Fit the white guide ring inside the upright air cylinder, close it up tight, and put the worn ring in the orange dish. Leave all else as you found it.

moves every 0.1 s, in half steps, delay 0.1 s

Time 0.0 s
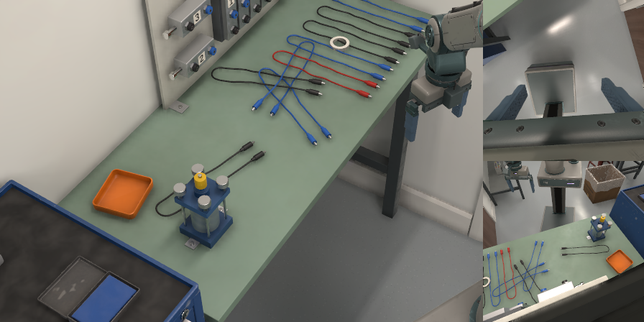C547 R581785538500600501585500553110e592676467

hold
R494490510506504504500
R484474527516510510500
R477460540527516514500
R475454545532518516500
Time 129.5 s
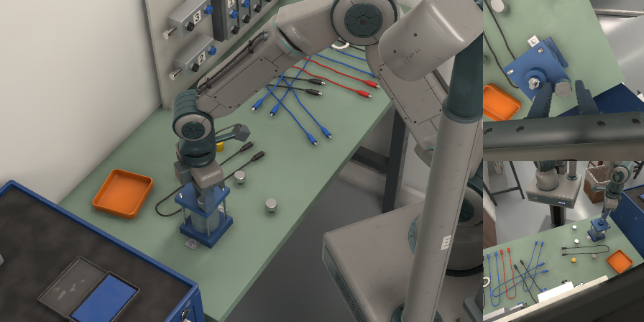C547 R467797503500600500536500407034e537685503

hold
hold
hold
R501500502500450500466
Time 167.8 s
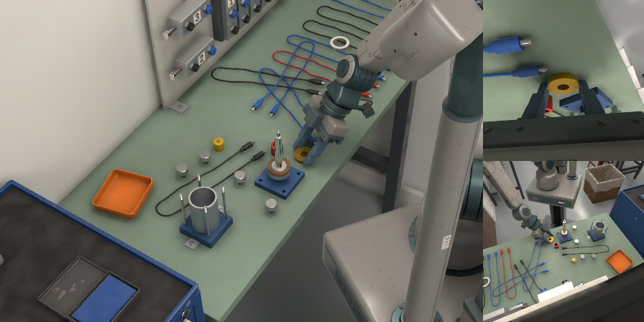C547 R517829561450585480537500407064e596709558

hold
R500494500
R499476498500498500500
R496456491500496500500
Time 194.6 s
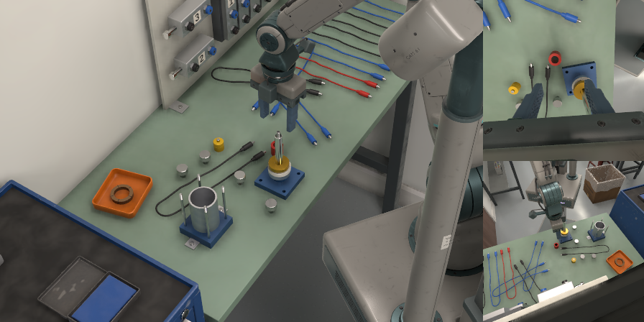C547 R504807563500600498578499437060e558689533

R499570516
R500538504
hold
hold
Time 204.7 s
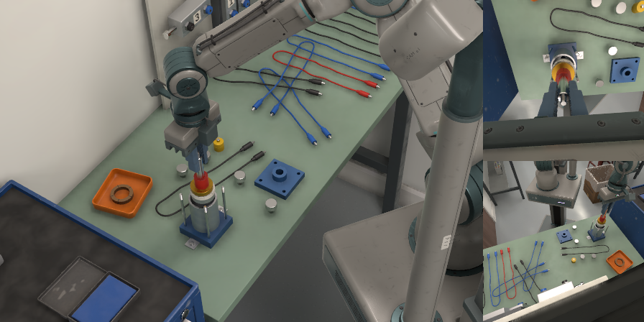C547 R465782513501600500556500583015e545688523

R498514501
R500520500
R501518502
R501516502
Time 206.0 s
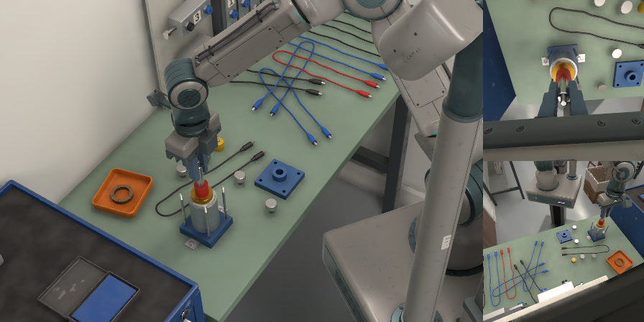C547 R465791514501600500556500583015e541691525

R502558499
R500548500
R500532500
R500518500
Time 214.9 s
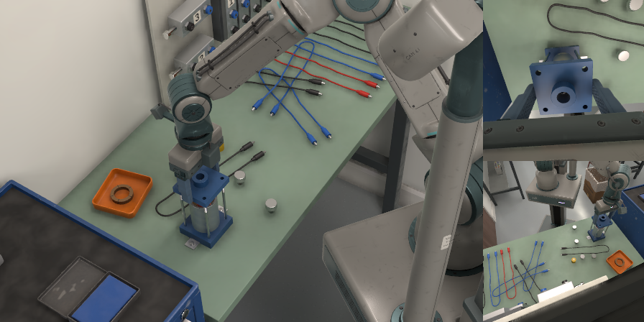C547 R465797514500600500556500583079e539693525

R500520500
R500516500
hold
hold
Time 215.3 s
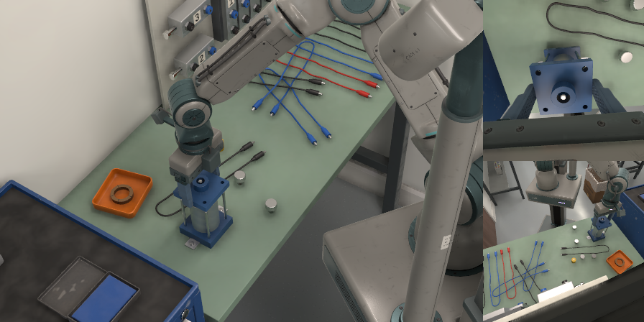C547 R465801514500600500556500583079e538694526

hold
R503510501
R503522501
R500524500
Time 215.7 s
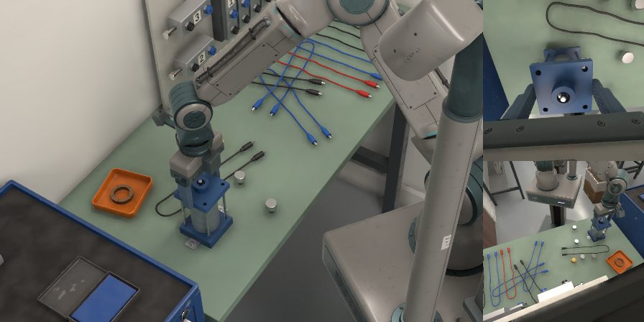C547 R465803514500600500556500583079e537695526

R500518500
hold
hold
hold
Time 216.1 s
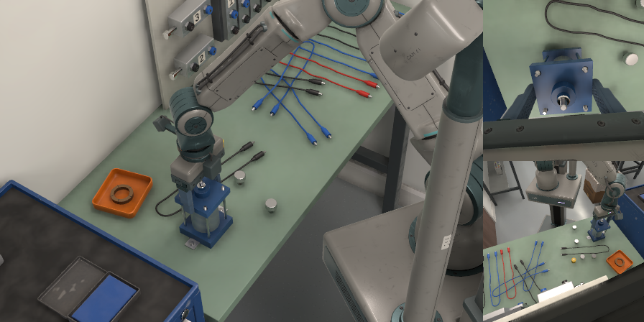C547 R465805514500600500556500583079e536696527

R500498500
hold
hold
hold
R500500500500500500512
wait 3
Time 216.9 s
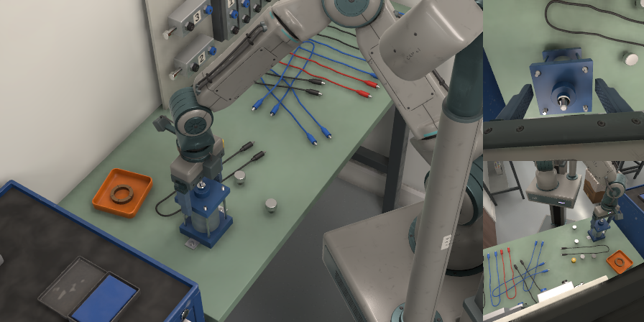C547 R465805514500600500556500583091e536696527

R500498500
R502480499
R502458499
R504432505500494500500
R506420513500486500500
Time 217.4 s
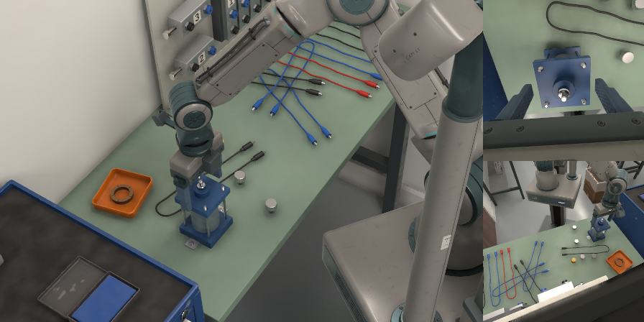C547 R465798514500600500555500583091e539693525

R517432532500468500500
R531458552500450500500
R544498574500432500500e548508550
R553532588500418500500
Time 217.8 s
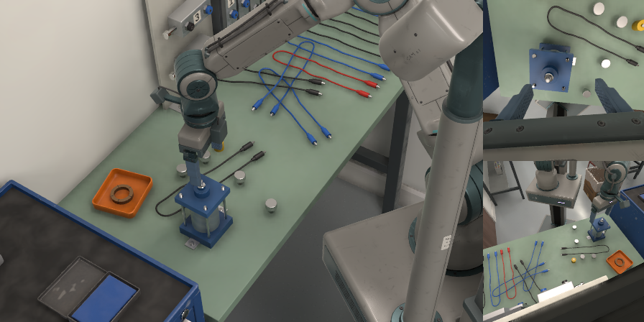C547 R470788523500600500526500597091e549690529

R554564590500420500500
R548580583500434500500
R540594565500460500500
R530600550
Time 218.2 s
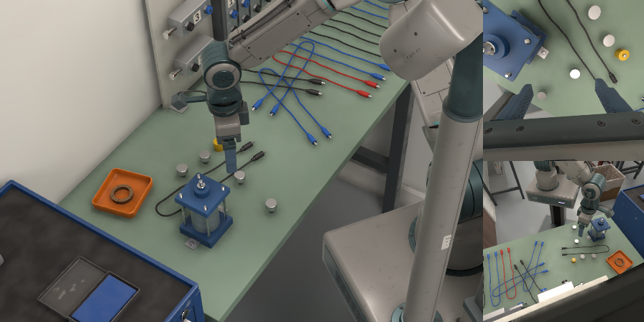C547 R480804540500600500481500598091e554698543

R518588529500496500500e487544537
R508568512
R504538503
R500514500
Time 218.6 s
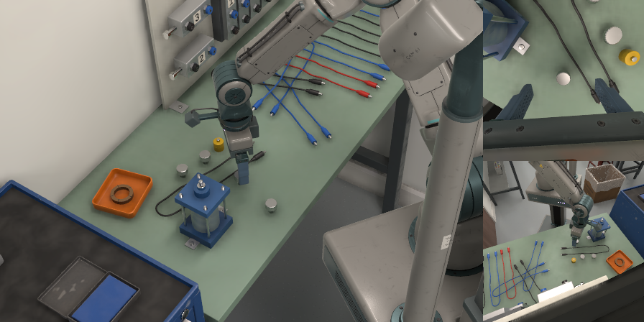C547 R483818544500600500479500598091e552705548

hold
hold
R500516500500500500460
R500532500500500500460
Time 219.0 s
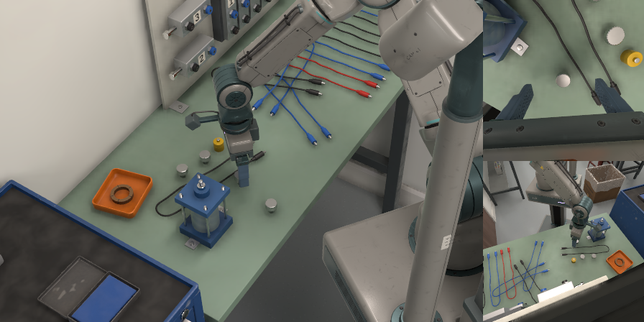C547 R483819544500600500479500598083e551706549

R500540500500500500460
R501532502500500500487
R500520500
hold
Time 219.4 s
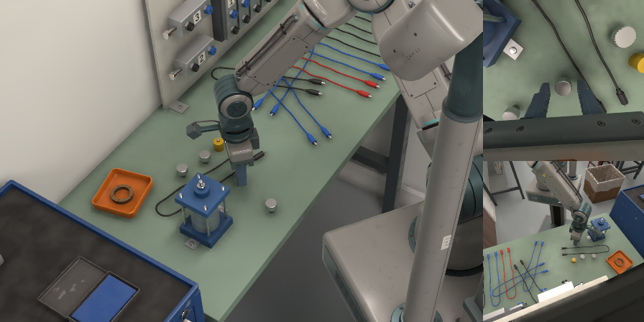C547 R483826544500600500479500598040e548709550

R500500500
hold
hold
R500500500500500500460
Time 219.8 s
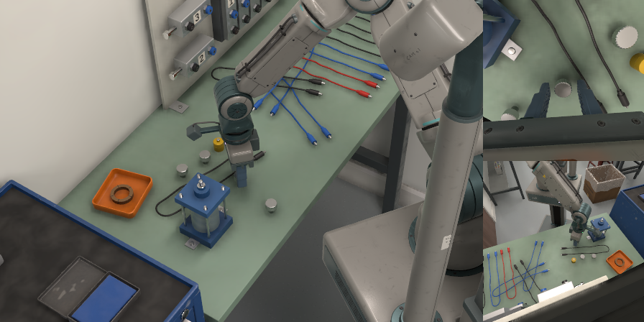C547 R483826544500600500479500598040e548709550

hold
hold
hold
R499486498500488500500
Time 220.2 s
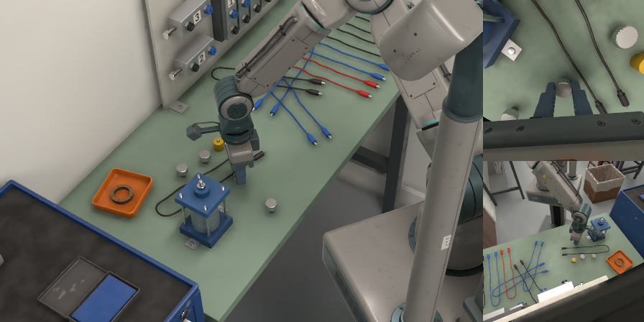C547 R482826544500600500479500598023e548709550

R498460496500466500500
R493436490500436500500
R484424481500406500500e531494510
R475422474500386500500
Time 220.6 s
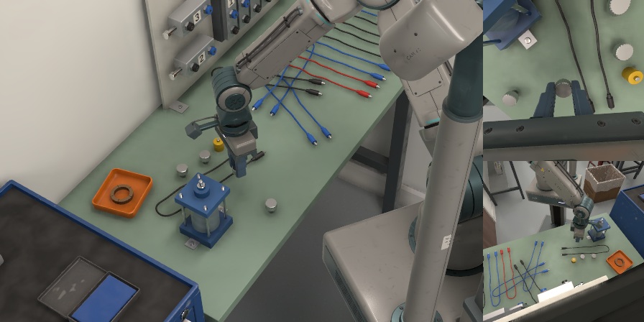C547 R481815542500600500442500581023e553707550

R470426470498380501500
R467434463498380501500
R466438461500380500500e493520512
R462442458500378500500
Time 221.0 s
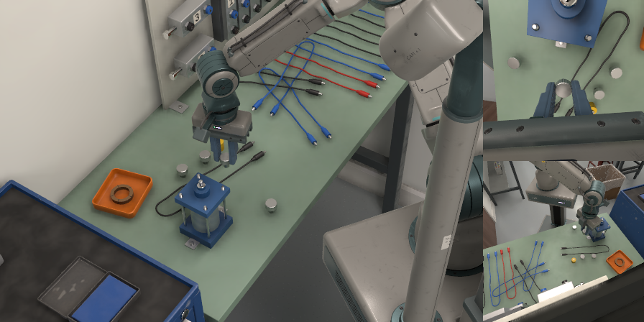C547 R475801535500600500401500511023e554709553

R462446456498378501500
R460450453498380501500
R457454452500380500500e460530504
R454458449500378500500e452536501
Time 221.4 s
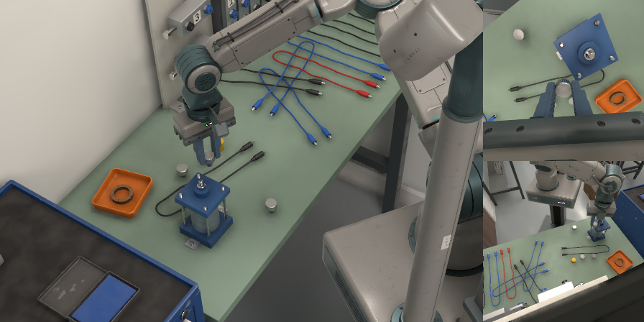C547 R467790525500600500426500433023e548714554

R449464444498378501500e445536495
R451480444498384501500e442538490
R455504448500392500500e442542490
R466530461500410500500e454546495
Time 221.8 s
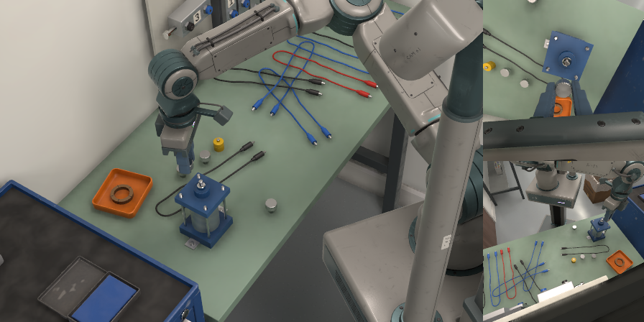C547 R457787514501600500498500400023e536722552

R481546478498434501500
R495542494498462501500
R500522500501484502500
R500504500501496502500
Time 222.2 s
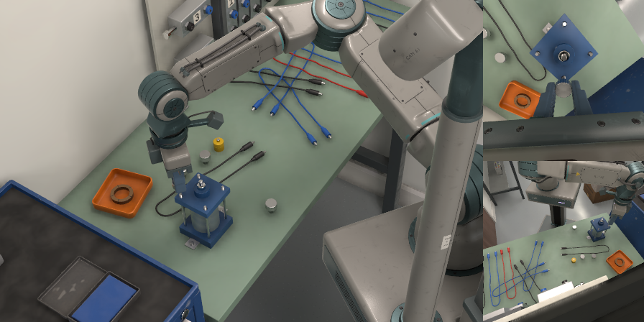C547 R454794512500600500530500405023e532728552

hold
hold
R502506499
R502510499
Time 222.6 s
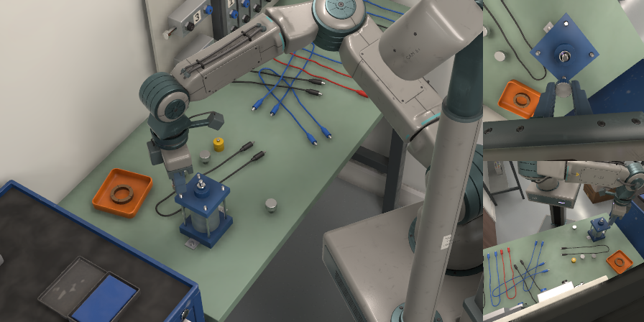C547 R454794512500600500530500405023e532728553

R502514499
R500512500500508500500
R500508500500550500500
R500504500500596500500e501476488
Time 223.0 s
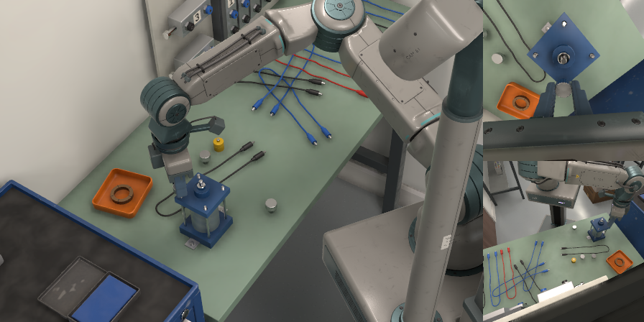C547 R455797512500600500518500402023e532728552

R500502500500622500500
R500502500500628500500e500468482
R498502501501628497500
R498502501501628497500e500466478
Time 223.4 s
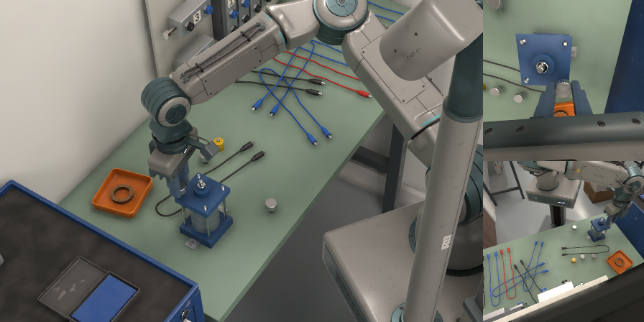C547 R454797511500600500436500423023e532721549

R498502501502628499500
R499502503502630499500e501462473
R499502503502630499500
R501502502502628499500
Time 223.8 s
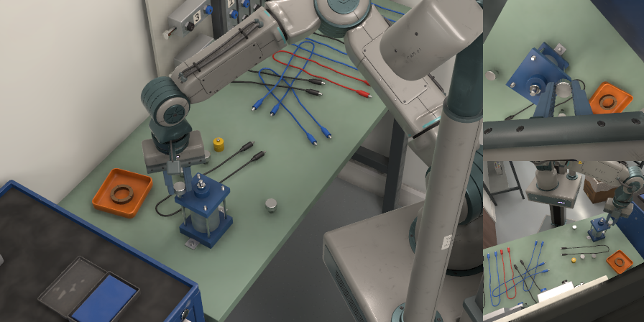C547 R454797511500600499400500502023e533713543

R501502502501628497500e497464466
R501502502501628497500
R500502500501628497500
R500502500501628497500e495470461
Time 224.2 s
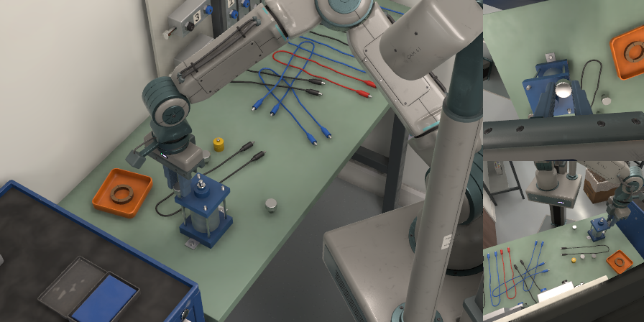C547 R454797511499600500439500579023e532705536

R500502500501628497500
R500502500501628497500
R500502500501630497500e495474461
R500502500502630499500
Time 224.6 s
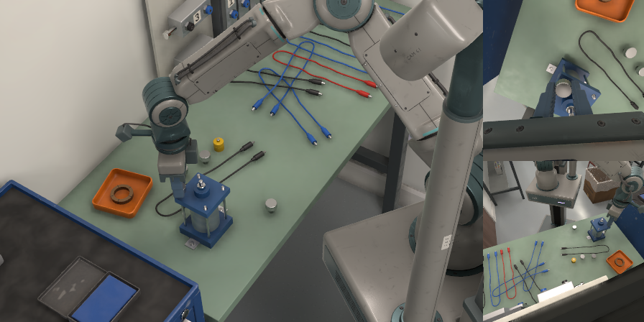C547 R454797512500600500524500597023e532700528

R500502500502628499500
R500502500502628499500
R500502500501628497500e493484461
R500502500501628497500
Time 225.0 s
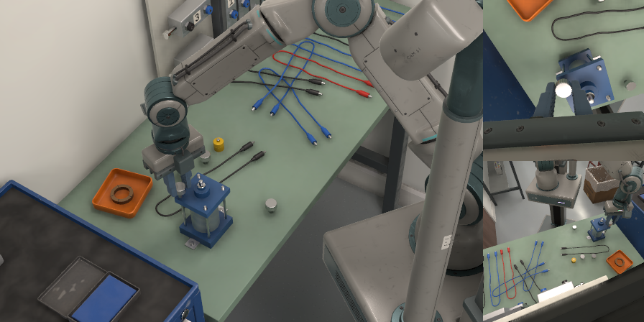C547 R454797512500600500591500542023e531695519

R500504500501628497500
R500504500502628499500
R500504500501628497500e491490462
R500504500501620497500
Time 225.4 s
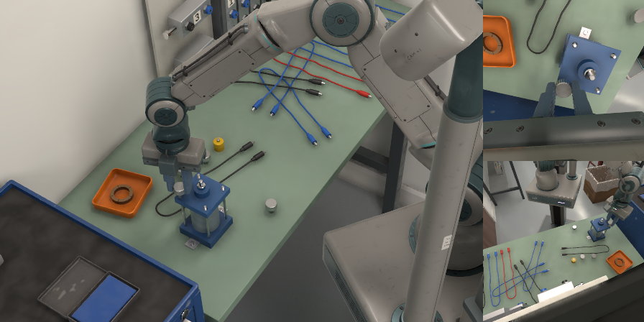C547 R454797512500600500594500465023e530693513

R500502500501578497500
R500502500502532499500
hold
hold
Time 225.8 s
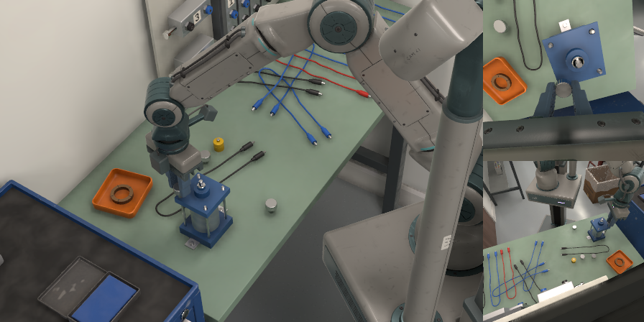C547 R454797512500600500568500427023e529692508

R500504500500448500511
R500502500500398500500e504510536
R500502500500372500500
R500498500498372501500
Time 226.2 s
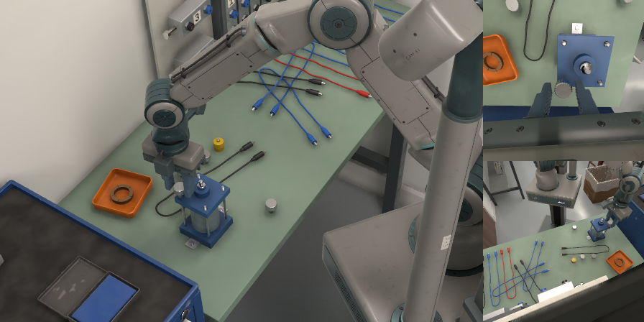C547 R454797512500600500597500474034e530693513

R500500500498372501500
R500500500498372501500
R500500500500372500500e505522544
R500498500500372500500
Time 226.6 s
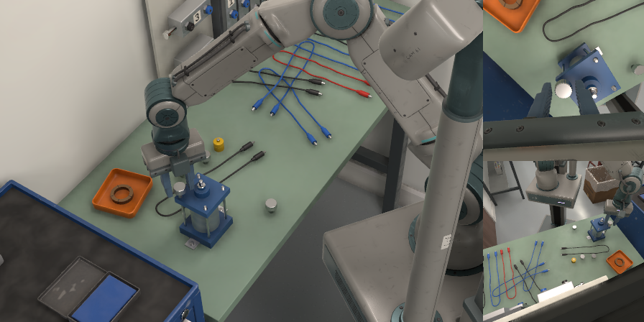C547 R454797511500600500581500559034e531696521

R501500502500372500500
R500500500498372501500
R500500500498372501500e504528545
R500500500500372500500
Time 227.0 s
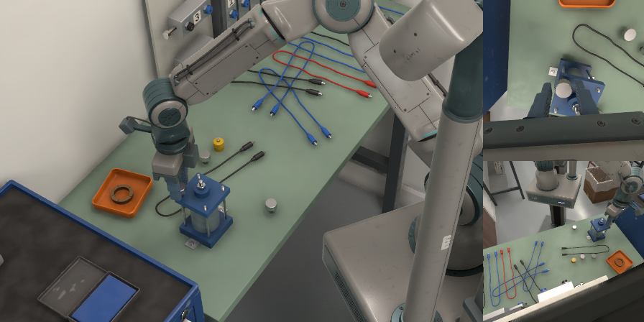C547 R454797512500600500504500600034e532701530

R500500500500372500500
R502500499500372500500e503536543
R500500500498372501500
R501500502498372501500
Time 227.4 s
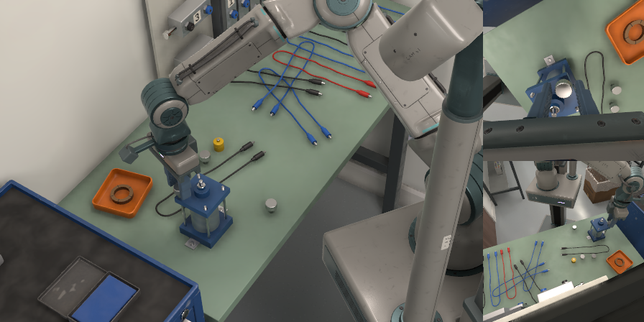C547 R454797512500600500424500566034e532708538

R500498500498372501500
R502498499500372500500e500540533
R500500500500372500500
R500502500500372500500
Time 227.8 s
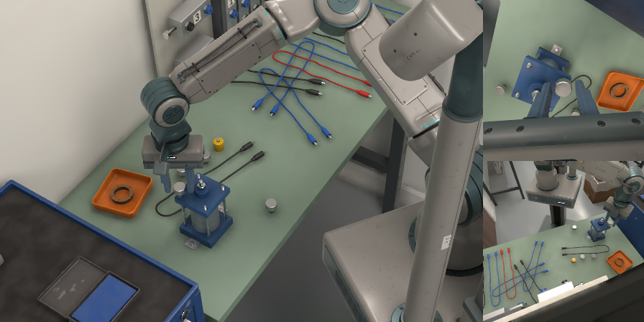C547 R454797512500600500402500482034e532716545

R500500500498372501500e498540528
R502500499498372501500
R500500500498372501500e499540525
R500500500500372500500
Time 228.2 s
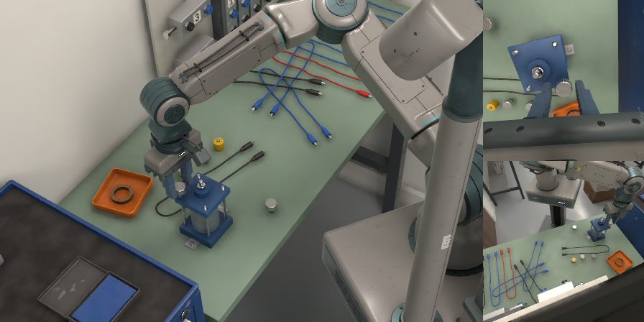C547 R454797512500600500453500412034e532723550

R500500500500372500500e496540520
R500500500498380501500
R500500500498422501500
R500500500500468500500
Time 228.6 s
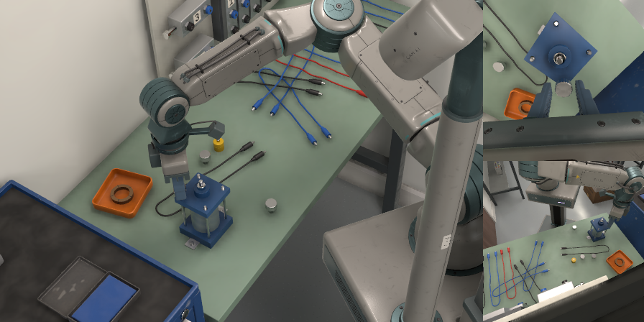C547 R454797512500600500527500404034e531730553

hold
R502500499500500500500
hold
R500498500500528500466
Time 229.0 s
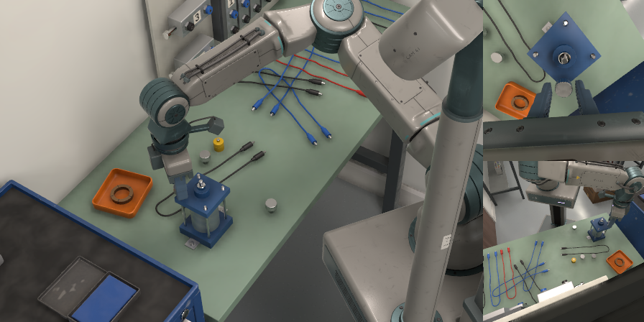C547 R454797512500600500530500405034e531730553

R500500500500574500500e503482492
R500500500500612500500
R500500500500626500500e504466485
R500500500502628499500
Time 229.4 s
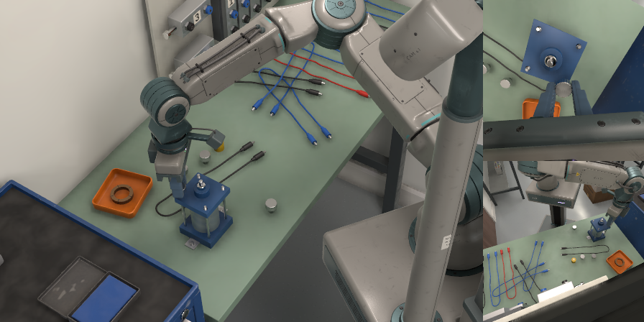C547 R454797512500600500465500406023e532725551

R500500500502628499500e501464479
R500500500502630499500
R500500500501630497500
R500500500501628497500e499462470
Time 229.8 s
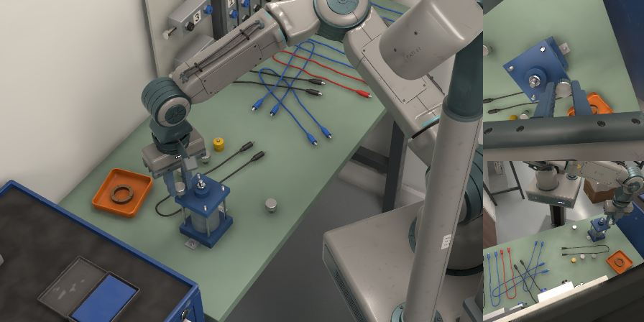C547 R454797512499600499405499469023e533716546

R500500500501628497500
R500500500501628497500e498464468
R500500500501628497500
R500500500501628497500
